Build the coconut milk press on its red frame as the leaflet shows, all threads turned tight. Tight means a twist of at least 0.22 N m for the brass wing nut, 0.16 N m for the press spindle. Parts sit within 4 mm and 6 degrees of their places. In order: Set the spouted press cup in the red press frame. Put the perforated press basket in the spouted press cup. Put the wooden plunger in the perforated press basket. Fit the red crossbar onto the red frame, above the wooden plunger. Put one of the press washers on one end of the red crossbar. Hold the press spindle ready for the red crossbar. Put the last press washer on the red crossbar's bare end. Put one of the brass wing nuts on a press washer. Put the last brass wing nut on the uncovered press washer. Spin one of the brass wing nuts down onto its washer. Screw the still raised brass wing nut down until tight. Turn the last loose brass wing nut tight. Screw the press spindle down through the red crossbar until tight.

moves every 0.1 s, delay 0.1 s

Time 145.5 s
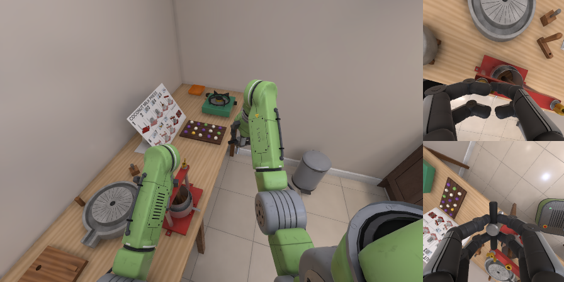C543 R528626384490595529532531410007t518489646i518512646m482511646r482488646e540605299 L455655338482598511499488599000t501500646i518489608m482489608r482511608e454617258

L498497499
hold
Lt500498499
hold
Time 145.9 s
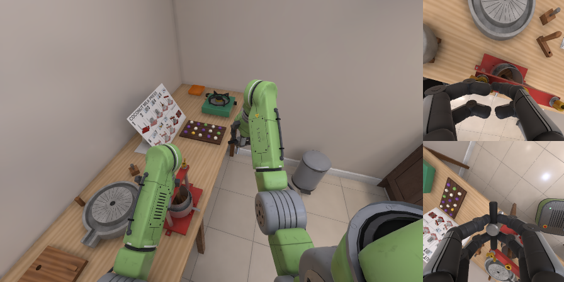C543 R528625384490595529532531410007t518489646i518512646m482511646r482488646e539605300 L456654338482598512499488599000t500503648i518489608m482489608r482511608e454617258

Lt500498499
L499497498
L499488498t500499500
L500479500
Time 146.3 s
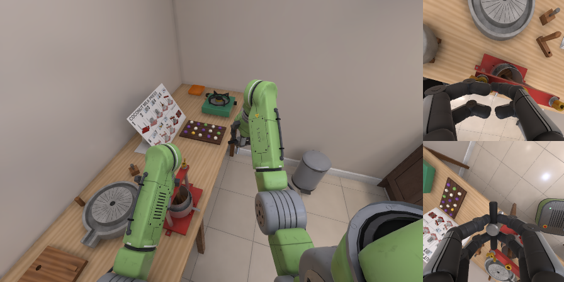C543 R528626384490595529532531410007t518489646i518512646m482511646r482488646e539605300 L456654338482598512499488599000t500501647i518489608m482489608r482511608e454617258

L502473509
L504474521
L508484539
L511495554
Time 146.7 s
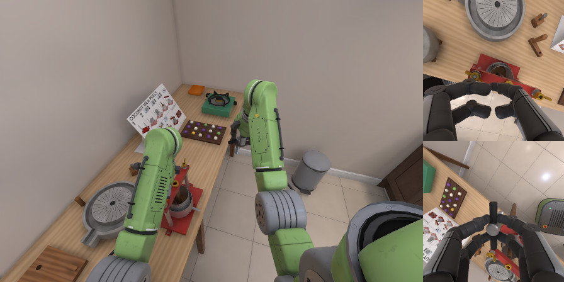C543 R528625384490595529532531410007t518489646i518512646m482511646r482488646e540605300 L457643345482598512499488599000t500500647i518489608m482489608r482511608e456610265

L512499562
Re500498501 L512499562e510474554
L510498553
L508498539
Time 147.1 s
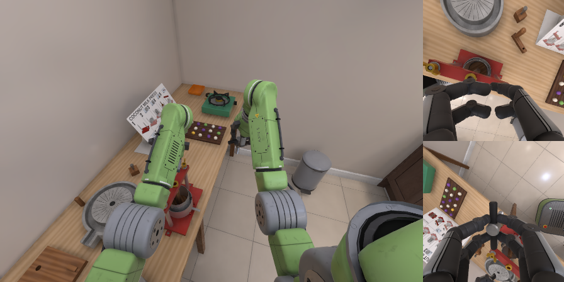C543 R528626384490595529532531410007t518489646i518512646m482511646r482488646e539605299 L462643371482598510499490599000t500500647i518489608m482489608r482511608e460600287

L504499520
hold
L499500498
hold
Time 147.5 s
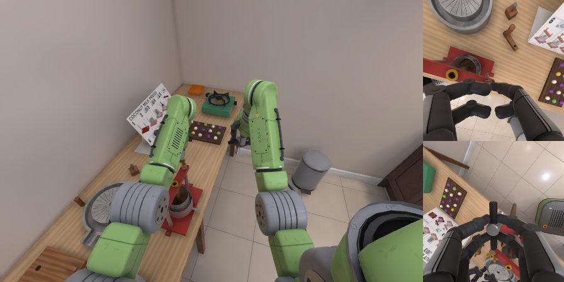C543 R528625384490595529532531410007t518489646i518512646m482511646r482488646e539605299 L464643379482598511499489599000t500500647i518489608m482489608r482511608e462593297

L499502499
L499512499
Rt501525485i499461473m499462474r499535479 L499521499501500499500
L499523498
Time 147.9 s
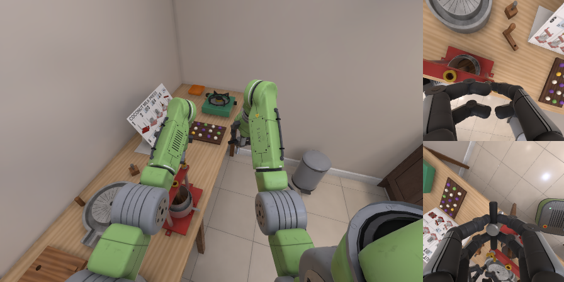C543 R528626384490595529532531410007t518489646i518512646m482511646r482488646e539605299 L464646380482598511499488599000t500500647i518489608m482489608r482511608e462595297

L500519498
L502512501
L504503505
L508499507
